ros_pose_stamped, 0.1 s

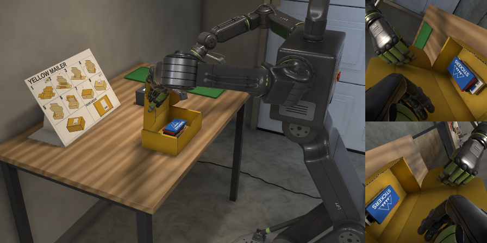R 538 -95 990, 47 3 -88, -1 100 3, 29, tips 14 8 124, 21 54 126, 4 51 125, -13 51 122, -27 54 109. L 536 98 991, 47 -3 -88, 0 100 -3, 31, tips 14 -7 124, 21 -55 125, 4 -51 125, -13 -51 122, -27 -55 109. Base. Camera -127 1270 1655, 37 -79 -48, -90 -43 1
right_pose: {position: {x: 0.5380, y: -0.0945, z: 0.9902}, orientation: {x: -0.003, y: 0.970, z: 0.014, w: 0.243}}
right_gripper: {position: 0.0290}
right_thumb: {thumb_x: 0.0142, thumb_y: 0.0084, thumb_z: 0.1242}
right_index: {index_x: 0.0212, index_y: 0.0539, index_z: 0.1256}
right_middle: {middle_x: 0.0042, middle_y: 0.0510, middle_z: 0.1253}
right_ring: {ring_x: -0.0129, ring_y: 0.0509, ring_z: 0.1219}
right_little: {little_x: -0.0266, little_y: 0.0537, little_z: 0.1091}
left_pose: {position: {x: 0.5356, y: 0.0984, z: 0.9907}, orientation: {x: -0.005, y: 0.970, z: -0.015, w: 0.244}}
left_gripper: {position: 0.0311}
left_thumb: {thumb_x: 0.0145, thumb_y: -0.0069, thumb_z: 0.1243}
left_index: {index_x: 0.0213, index_y: -0.0547, index_z: 0.1254}
left_middle: {middle_x: 0.0037, middle_y: -0.0513, middle_z: 0.1254}
left_ring: {ring_x: -0.0126, ring_y: -0.0515, ring_z: 0.1219}
left_little: {little_x: -0.0272, little_y: -0.0553, little_z: 0.1093}
base: {forward: 0.0000, left: 0.0000, turn_left: 0.000}

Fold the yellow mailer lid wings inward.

right_pose: {position: {x: 0.5365, y: -0.0946, z: 0.9902}, orientation: {x: 0.003, y: 0.969, z: 0.023, w: 0.245}}
right_gripper: {position: 0.0165}
right_thumb: {thumb_x: 0.0152, thumb_y: 0.0234, thumb_z: 0.1237}
right_index: {index_x: 0.0207, index_y: 0.0519, index_z: 0.1241}
right_middle: {middle_x: 0.0042, middle_y: 0.0510, middle_z: 0.1247}
right_ring: {ring_x: -0.0129, ring_y: 0.0479, ring_z: 0.1219}
right_little: {little_x: -0.0275, little_y: 0.0502, little_z: 0.1091}
left_pose: {position: {x: 0.5350, y: 0.0987, z: 0.9906}, orientation: {x: -0.011, y: 0.969, z: -0.025, w: 0.246}}
left_gripper: {position: 0.0249}
left_thumb: {thumb_x: 0.0154, thumb_y: -0.0150, thumb_z: 0.1238}
left_index: {index_x: 0.0213, index_y: -0.0513, index_z: 0.1254}
left_middle: {middle_x: 0.0037, middle_y: -0.0500, middle_z: 0.1248}
left_ring: {ring_x: -0.0126, ring_y: -0.0494, ring_z: 0.1220}
left_little: {little_x: -0.0272, little_y: -0.0511, little_z: 0.1093}
base: {forward: 0.0000, left: -0.0001, turn_left: 0.000}
